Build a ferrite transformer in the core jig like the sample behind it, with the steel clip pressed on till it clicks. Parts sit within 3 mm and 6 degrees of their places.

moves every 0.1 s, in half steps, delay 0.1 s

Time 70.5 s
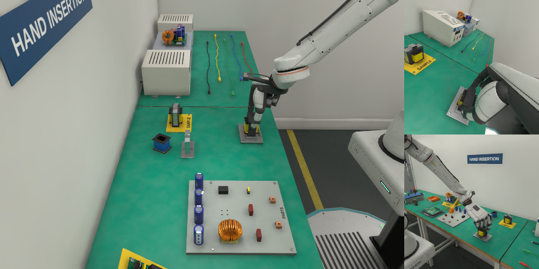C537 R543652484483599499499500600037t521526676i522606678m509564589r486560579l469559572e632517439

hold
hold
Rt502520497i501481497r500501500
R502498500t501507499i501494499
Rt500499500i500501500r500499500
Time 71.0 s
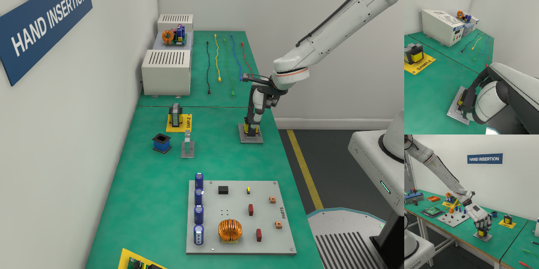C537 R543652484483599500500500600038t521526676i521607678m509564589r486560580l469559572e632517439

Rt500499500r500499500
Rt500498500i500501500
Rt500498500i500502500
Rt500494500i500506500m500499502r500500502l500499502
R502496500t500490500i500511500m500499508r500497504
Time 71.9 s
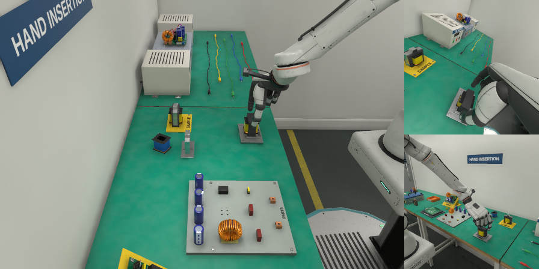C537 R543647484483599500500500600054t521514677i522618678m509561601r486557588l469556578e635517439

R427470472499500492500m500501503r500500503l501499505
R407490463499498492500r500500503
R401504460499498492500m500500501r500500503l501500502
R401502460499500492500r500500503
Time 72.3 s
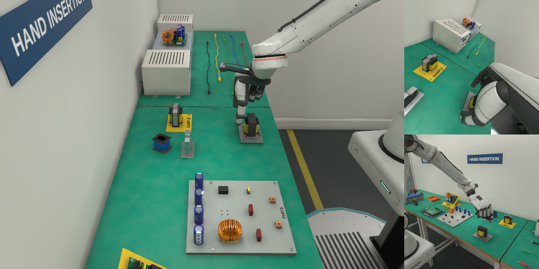C537 R526642477488599500500500600055t521514676i522618678m509562605r486557591l470555584e626519438

R401502462499500492500
R403502463499498494500
R403502463499498494500
R403502461501500494500
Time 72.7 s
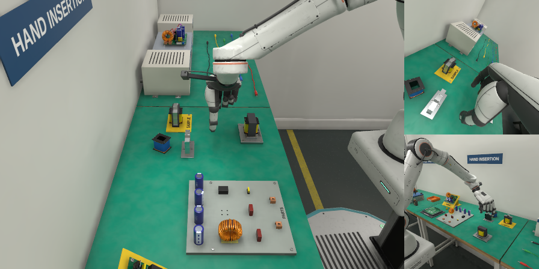C537 R505642469495600500500500600055t521514676i522618678m509562605r486557594l470555585e607529436

R412512466501500496500
R429522473498498498500
R460526486498498500500
R485526496
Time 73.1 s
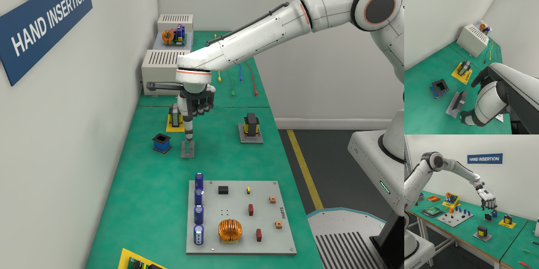C537 R488646462501600500500500600055t521514676i522618678m509562605r486557594l470555585e590543433

R498516500
R502504500500500502500
hold
hold
R502512502t500503500i500497500
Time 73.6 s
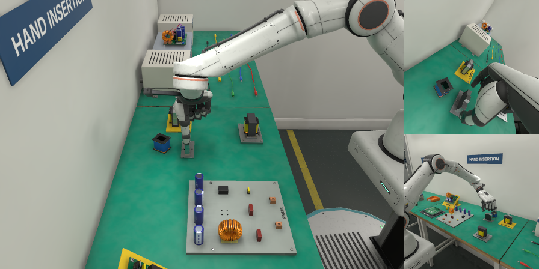C537 R487649461500600500500500600055t521514676i522618678m509562605r486557594l470555585e588546432

R502526502t500506500i500494500m500500499r500500499l500500499
R504532501t500502500i500498500m500500501r500500501l500500499
R504524501t500507500i500493500m500500499r500500499
R504512501t500499500i500501500m500500501r500500501l500500501
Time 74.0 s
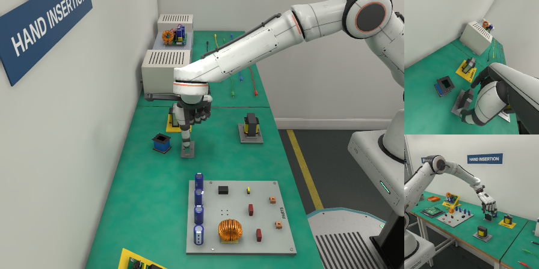C537 R487654462500600500500500600049t521518677i522614678m509562605r486557593l470555584e586547433

R502502500l500500501
hold
hold
R502500500t500503500i500497500
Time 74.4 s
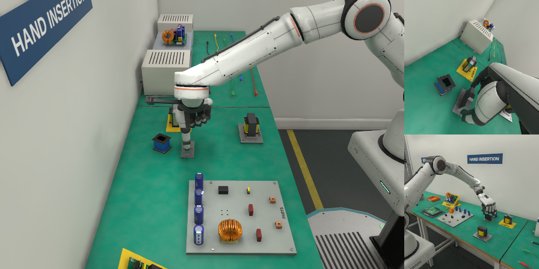C537 R487656462500600500500500600050t521517677i522615678m509562606r486557594l470555585e586547433

Rt500509500i500491500
R502500500t500502500i500499500
Rt500511499i500490499m500500498r500500498l501500498
Rt501524496i502477496m500499495r500500496l501500496
Rt503539491i504463491r500500496
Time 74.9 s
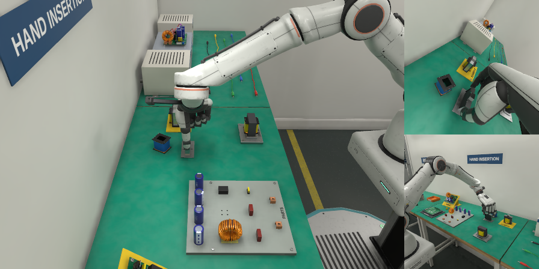C537 R487656462500600500500500600041t521523676i521610678m509562605r486557593l470555584e586548432

Rt503539491i504462491m500500495r500500496l501501496
Rt503541490i505460490m500500495r500500496l501501496
R502494500r500500496
R502478500m500500496r500501496l500501497
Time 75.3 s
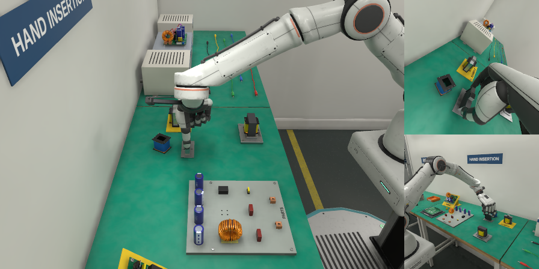C537 R487656462500600500500500600039t521525676i521608678m509561598r486557588l470556579e586548432

R502456500m500500496r499501496l500501497
R500436500
R506428501t504541490m500500496r499501496l500501497
R523426510
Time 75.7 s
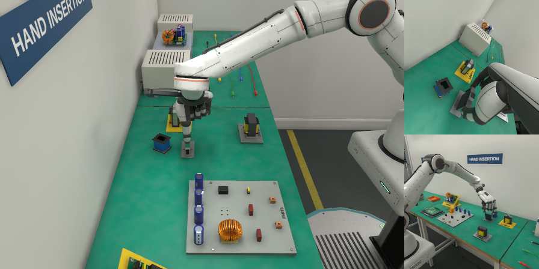C537 R487648461500600500500500600039t521525676i522608678m509561594r486558584l470558576e588545433

R548436520m500501497l500501498
R576458532m500502498r500502498l500501498
R595478539
R605488543
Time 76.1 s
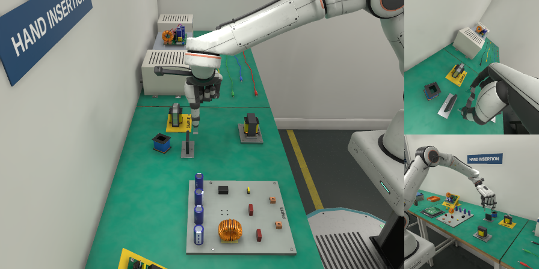C537 R496635465499600500499500600039t521525676i522608678m509563590r486559581l469559573e599534434

R605488541502500500500t505541490m500501499r500502499
R605488543
R605488543
R605486543500502498500
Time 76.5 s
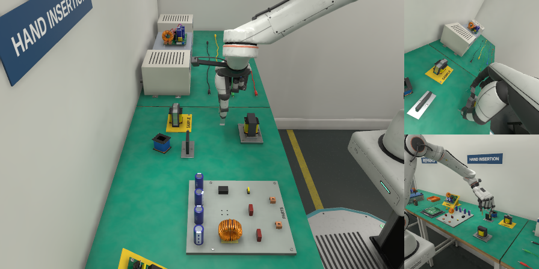C537 R519633474498600500499500600040t521525677i522609678m509564589r486561579l469559572e618523437

R601490540
R584504533
R559520523
R531528511
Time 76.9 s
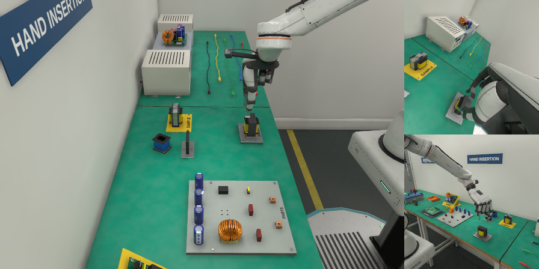C537 R539632483498600500499500600040t522525677i522609678m509564589r486561579l469559572e635517438

R510524504
R500518500
R500510500
hold
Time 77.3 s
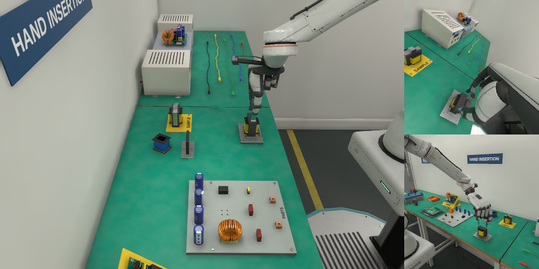C537 R543637484499600500500500600040t522525677i522609678m509564589r486561579l469559572e634517439

hold
hold
R500504500502500498500
R502508500503500496500
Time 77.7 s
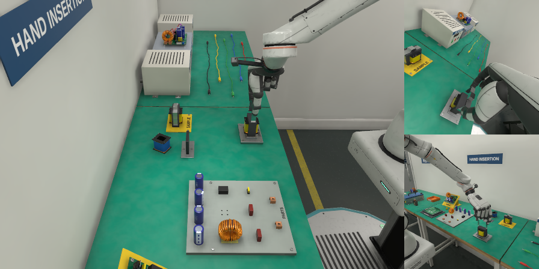C537 R543638484499600500500500600040t522525677i522609678m509564589r486561579l469559572e634517439

R502510500
R502512500500498498500
R502522500
R502532500
